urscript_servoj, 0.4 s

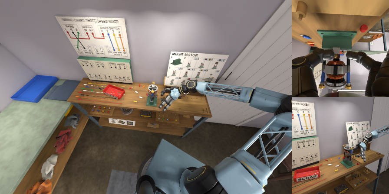R joints 30 72 70 115 -25 33 -165, 531 396 75, -33 70 -63, -91 -42 1, 29, tips 0 -27 158, 30 125 157, 0 25 160, -30 125 157. Torso joints 530. Camera 16 240 805, 49 31 -81, 53 -85 -1
servoj([0.5196, 1.2519, 1.2196, 2.0030, -0.4320, 0.5686, -2.8787])
rq_move(207)
set_thumb([0.000, -0.027, 0.158])
set_index([0.030, 0.125, 0.157])
set_middle([0.000, 0.025, 0.160])
set_ring([-0.030, 0.125, 0.157])
set_torso([0.530])

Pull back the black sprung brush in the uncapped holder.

servoj([0.5175, 1.2910, 1.2547, 1.9764, -0.4856, 0.5961, -2.8275])
set_middle([0.000, 0.026, 0.160])
